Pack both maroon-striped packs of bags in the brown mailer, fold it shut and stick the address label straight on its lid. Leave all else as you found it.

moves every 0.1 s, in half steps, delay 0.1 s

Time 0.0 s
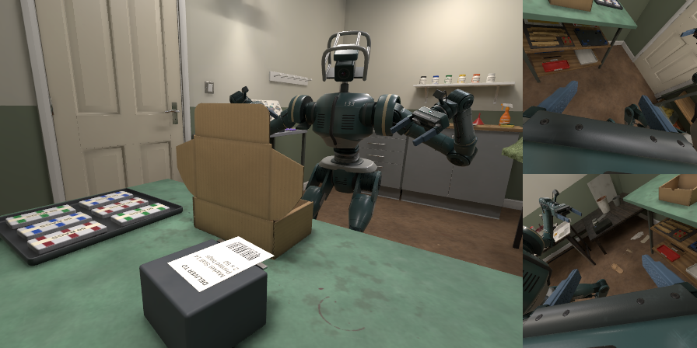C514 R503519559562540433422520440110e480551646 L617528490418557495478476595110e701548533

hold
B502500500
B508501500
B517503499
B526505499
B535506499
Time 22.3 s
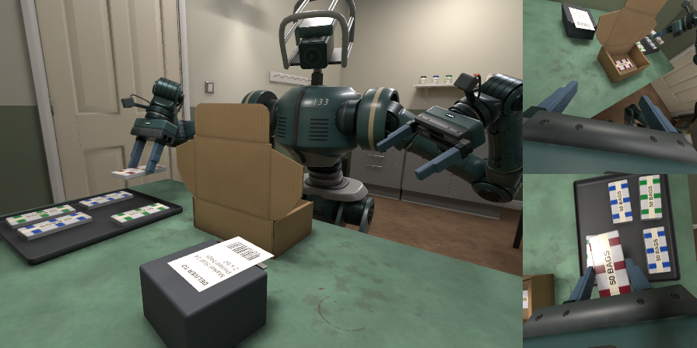C514 R423543423478588458411500547054e417530509 L561529380418557497480476595110e645548421

R545494510502462499500
R546498508500462500500
R549498506499462498500
R554498502500462497500
R557498497500462500500
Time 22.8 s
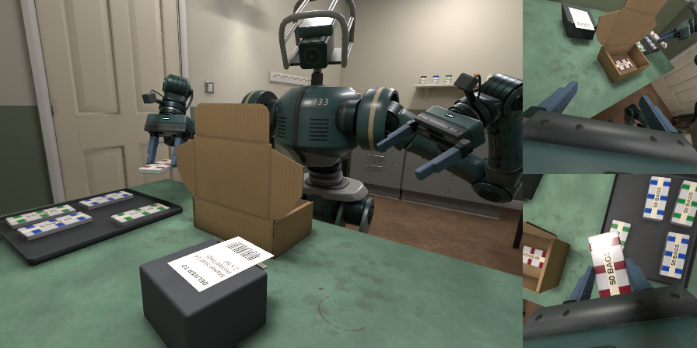C514 R438541425495588453401500510054e417530511 L561528380418557497480476595110e645548421

R565500490500462500500
R572500484500464500500
R579500476500464500500
R584500469500462500500
R581500463502462499500
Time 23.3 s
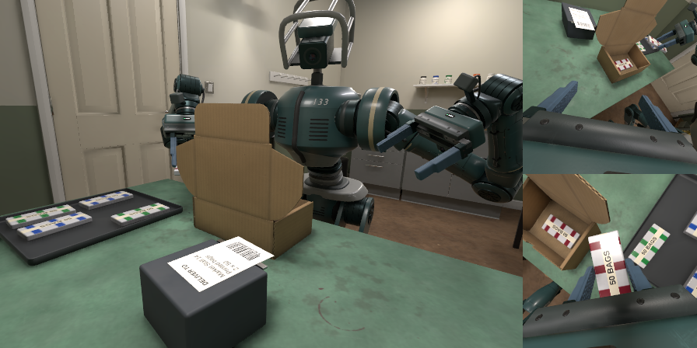C514 R454541422509588454402500479054e419531504 L561528380418557497480476595110e645548421

R578502459500462500500
R575502453499462498500
R574504451499462498500
R573502447500462500500
R570502447500464500500
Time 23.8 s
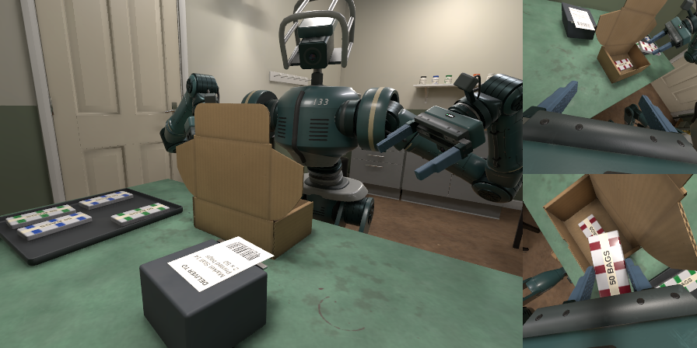C514 R475542411525588461416500446054e426532486 L561528380418557497480476595110e645548421

R569504445500464500500
R564504449499466498500
R550502461499472498500
R534500475498482501500
R517500489498492501500
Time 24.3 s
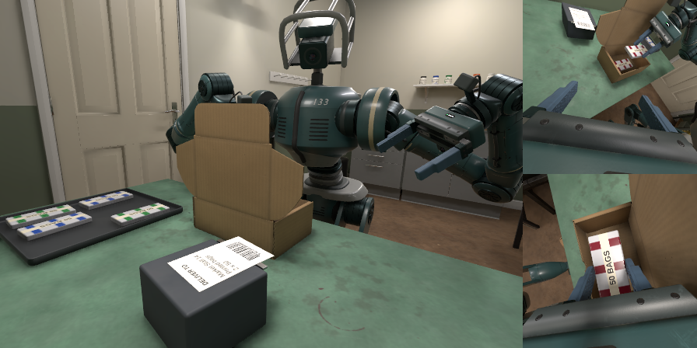C514 R492542397537588471436501423054e437529469 L561529380418557497480476595110e645548421

hold
R500500500
hold
R500504500
R499522498
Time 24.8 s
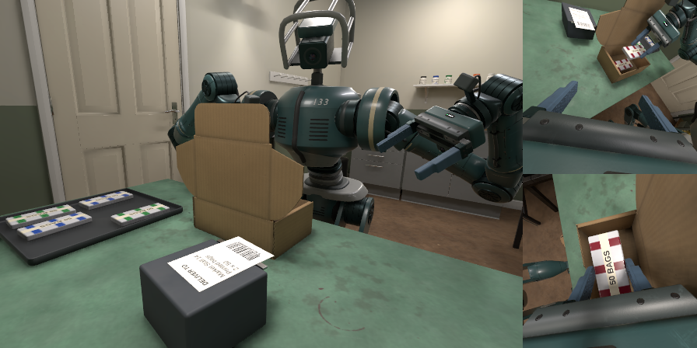C514 R494543396537588471439500421054e438529468 L561529380418557497480476595110e645548421

R497546497
R499568496
R501580494500498500500e506546513
R500572497e507542512
R500554497
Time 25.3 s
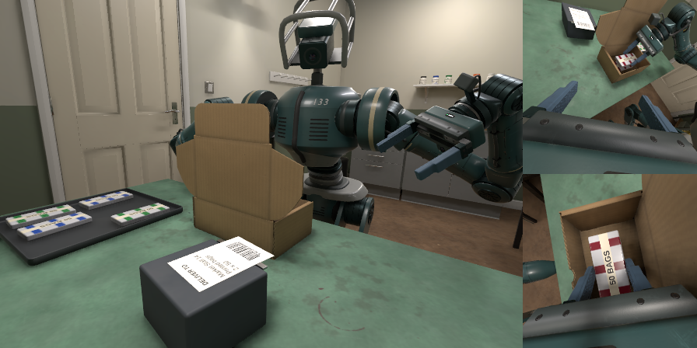C514 R494558395537588472440500420054e439536470 L561528380418557497480476595110e645548421

R500536500
R500528500500500500511
R500516500
hold
hold
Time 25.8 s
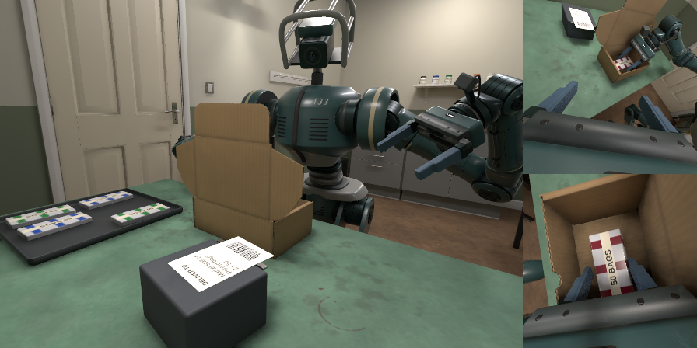C514 R494565394538588471440500420065e439541472 L561528381418557497480476595110e645548421

hold
hold
R500480500 L487506490498508507460
R500454503 L472510482494518515460
R501420504 L462512477491526518460
R498402510 L458512475491528518460
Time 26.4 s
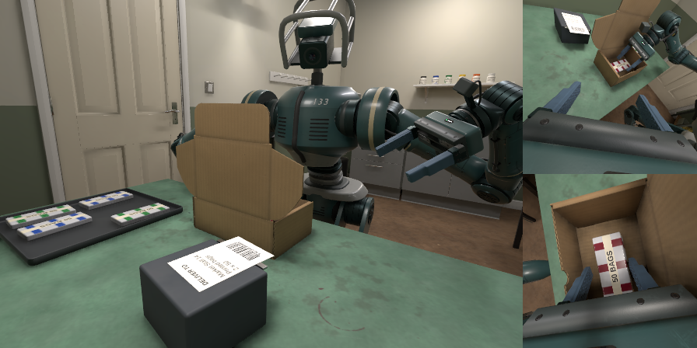C514 R494556395537588472440500420065e439537470 L556530377413549505493479597091e644549418

R482398523 L456512472490530516460
R460408539 L453510472489532515464
R437426553500502497500 L453506472487532513500
R424444558499500496500 L453502472486532509500
R424452553495500491500e458500559 L460500474487530503500
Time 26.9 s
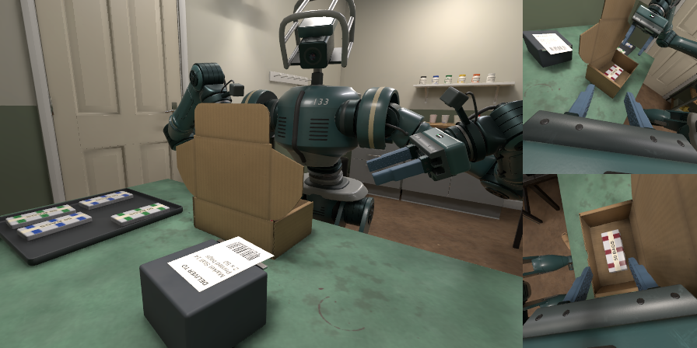C514 R484535404538588471439500421065e433527473 L545533371412540525522488597050e641542408

R428452542491500486471e467506554 L467496476486526499500
R432450531487500482500 L468494474486526496500e430510441
R431444521482500476500 L464492473485528492500e408518436
R442450512482500476500 L458490472486530486500
R458462506485500482500 L457486473486530486500
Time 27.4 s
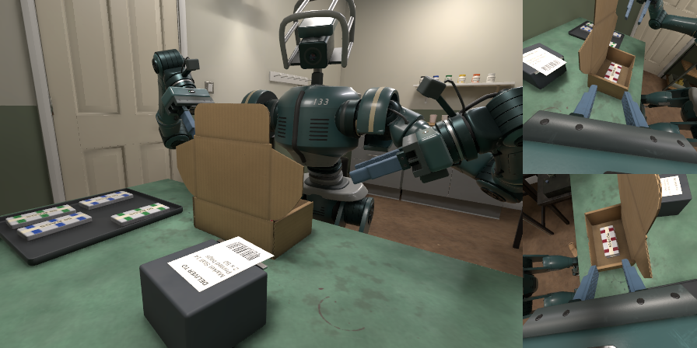C514 R465521413551577461439500421039e424528488 L535531364423548542547498588046e625539392

R477478501491500489500 L461488478488524486500
L464490485492516491500
L476494494496508495500
L490498498497504500500
hold
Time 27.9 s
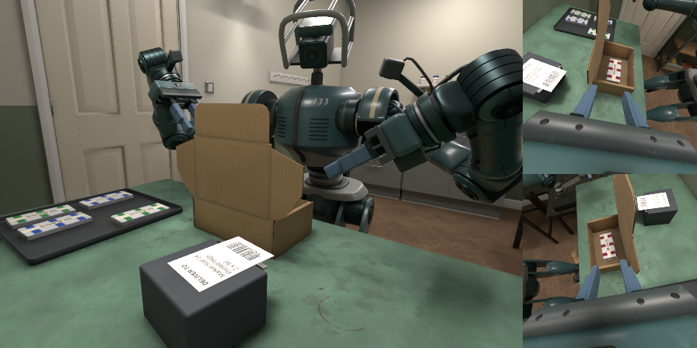C514 R461517414556571457439500421036e422529492 L526529360435557550561499579046e605535381

hold
R500500497 L497500497
R495500481 L486502483
R486502462 L472504466
R481508437 L460506452
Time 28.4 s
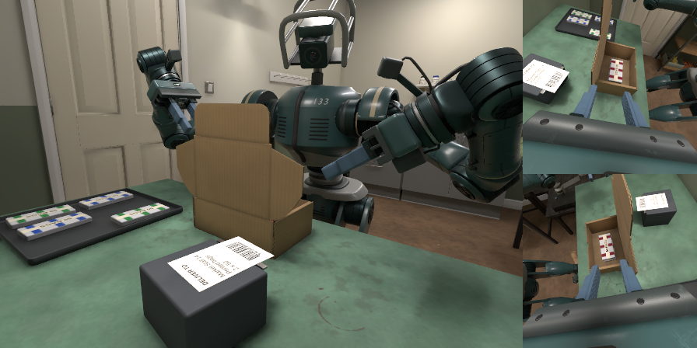C514 R460518410556571457439500420036e423528489 L523529356435557550561500579046e600534380

R484514425 L453506443
R507530434 L450506443
R528544453500502500490 L449506451
R534546469 L450506477
R528538477 L453504500
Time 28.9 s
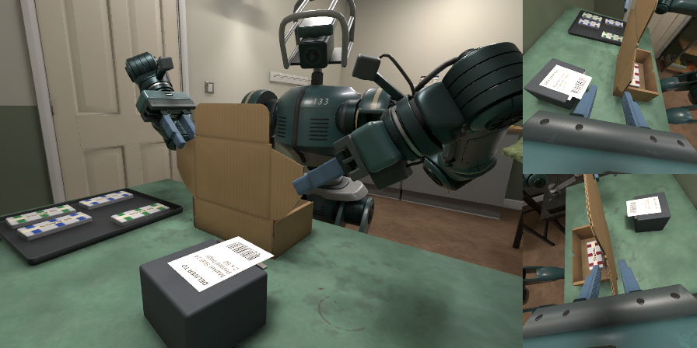C514 R462525396556571457439501421029e428528481 L512531344435557551562500579046e585527377

R524530482 L462504514
R518522487 L473502517
R510514494 L485502513500500500500
R503504497
hold
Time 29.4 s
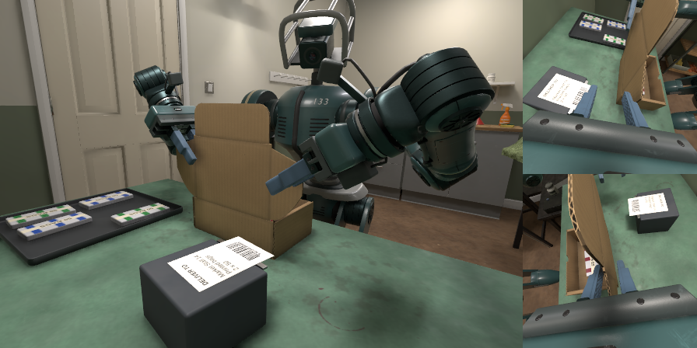C514 R466531392556571457439501421026e430532479 L504532347435557550561500579046e580528377

R500498500498500501474
hold
hold
hold
hold
